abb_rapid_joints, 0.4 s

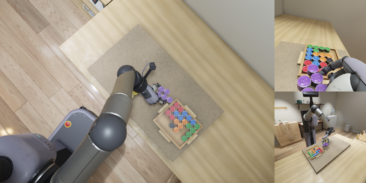R joints 125 5 18 94 103 72 17, 533 -231 90, 50 -32 -80, -55 -84 -1, 38, tips 13 5 105, 13 72 106, 5 37 53, -8 35 47. Torso joints 734. Base. Camera 381 -213 998, 11 8 -99, 61 -79 1
MoveAbsJ [124.8,5.3,18.0,93.9,103.2,71.7,16.9], vmax, fine, tool0;
g_MoveTo 37.6;
Set_thumb [12.8,4.6,104.8];
Set_index [12.9,72.5,105.6];
Set_middle [5.2,37.0,53.1];
Set_ring [-8.5,35.2,47.3];
Set_torso [734.3];
Set_base [0.0,0.0,0.0];

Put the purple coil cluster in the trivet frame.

MoveAbsJ [127.3,11.0,11.6,102.7,108.7,72.1,27.5], vmax, fine, tool0;
g_MoveTo 22.5;
Set_thumb [12.8,16.3,104.6];
Set_index [13.6,61.2,105.3];
Set_middle [5.2,37.8,52.4];
Set_ring [-8.5,35.9,46.6];
Set_torso [733.2];
Set_base [0.0,0.1,0.0];
